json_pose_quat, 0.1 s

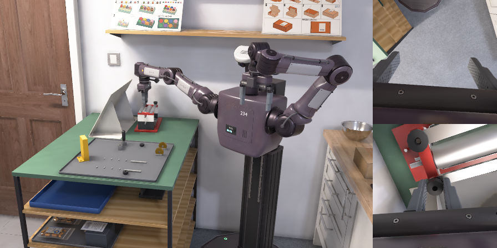R -7 -836 143, 0 0 -100, 88 47 0, 25. L 259 164 384, 0 0 -100, 0 100 0, 110. Base. Camera 1447 940 779, -68 -66 -33, -70 72 2
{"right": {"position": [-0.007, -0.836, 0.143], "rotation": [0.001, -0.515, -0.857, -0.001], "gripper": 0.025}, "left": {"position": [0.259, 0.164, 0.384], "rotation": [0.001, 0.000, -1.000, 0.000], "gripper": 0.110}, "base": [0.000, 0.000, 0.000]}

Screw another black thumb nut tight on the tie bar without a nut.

{"right": {"position": [-0.007, -0.837, 0.142], "rotation": [0.002, -0.691, -0.723, -0.001], "gripper": 0.000}}
